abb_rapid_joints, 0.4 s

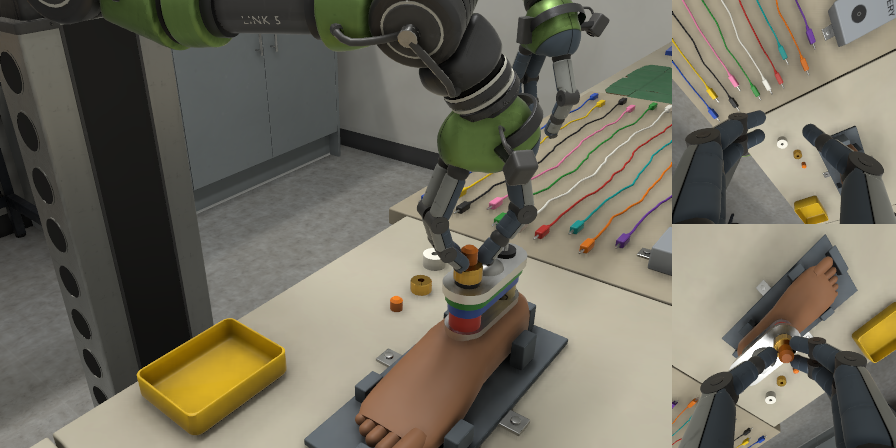R joints -16 23 69 23 -64 138, 613 -32 158, -4 -7 -100, -60 -80 8, 13, tips 0 -16 146, 12 15 146, -12 14 146. L joints 13 4 99 29 -74 134, 534 272 191, 0 0 -100, 84 -54 0, 40, tips 0 29 145, 12 -28 147, -12 -28 146. Torso joints 843. Base. Camera 866 -500 464, -60 65 -47, 75 66 -4
T_ROB_R: MoveAbsJ [-16.3,22.6,69.1,22.7,-63.8,138.1], vmax, fine, tool0;
T_ROB_R: g_MoveTo 13.0;
T_ROB_R: Set_thumb [0.0,-15.8,145.6];
T_ROB_R: Set_index [11.5,14.8,145.7];
T_ROB_R: Set_middle [-11.5,13.7,145.5];
T_ROB_L: MoveAbsJ [12.7,3.8,99.3,28.5,-74.5,133.7], vmax, fine, tool0;
T_ROB_L: g_MoveTo 40.4;
T_ROB_L: Set_thumb [0.0,29.3,145.4];
T_ROB_L: Set_index [11.5,-28.1,146.7];
T_ROB_L: Set_middle [-11.5,-28.3,146.4];
Set_torso [843.3];
Set_base [0.0,0.0,0.0];

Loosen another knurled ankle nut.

T_ROB_R: MoveAbsJ [-13.9,32.7,51.5,35.5,-91.0,79.4], vmax, fine, tool0;
T_ROB_R: g_MoveTo 13.3;
T_ROB_R: Set_thumb [0.0,-15.0,145.7];
T_ROB_R: Set_index [11.5,14.6,147.7];
T_ROB_R: Set_middle [-11.5,14.7,147.5];
T_ROB_L: MoveAbsJ [12.7,4.1,99.0,28.5,-74.6,133.8], vmax, fine, tool0;
T_ROB_L: g_MoveTo 40.9;
T_ROB_L: Set_thumb [0.0,29.4,145.3];
T_ROB_L: Set_index [11.5,-28.7,146.0];
T_ROB_L: Set_middle [-11.5,-29.0,146.3];
Set_torso [842.5];
Set_base [0.1,-0.1,0.0];
